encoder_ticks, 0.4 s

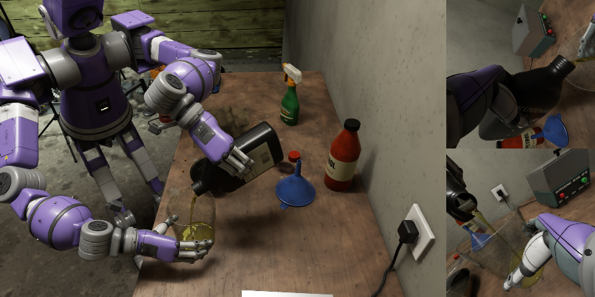R joints 76 29 -52 64 -69 40 -172, 639 -39 60, -14 88 -45, 99 16 0, 96, tips 15 -14 122, 22 110 122, 4 105 125, -13 103 122. L joints 112 13 -72 73 31 -95 20, 669 96 231, 15 61 -78, -97 26 2, 51, tips 15 -12 124, 21 -77 126, 4 -78 126, -12 -78 122. Torso joints 442. Camera 1058 -225 706, -61 45 -65, 63 77 -6
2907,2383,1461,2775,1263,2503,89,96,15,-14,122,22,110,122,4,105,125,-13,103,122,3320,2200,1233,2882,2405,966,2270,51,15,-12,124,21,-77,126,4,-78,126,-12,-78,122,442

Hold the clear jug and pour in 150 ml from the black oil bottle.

2907,2384,1461,2777,1263,2502,89,91,14,-10,123,22,107,123,4,100,126,-13,103,122,3323,2195,1224,2884,2395,959,2270,36,15,-44,117,20,-58,122,4,-67,123,-12,-74,121,442
